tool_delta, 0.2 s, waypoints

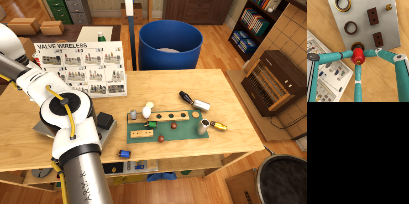R -455 546 413, 0 100 0, -91 0 -42, 25, tips 0 -18 199, 17 10 199, -17 10 199. Base. Camera 674, 4 80 60, 100 -4 0

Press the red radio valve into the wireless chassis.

R497499500500502500485t500513496i480489492m521490492 B500500500
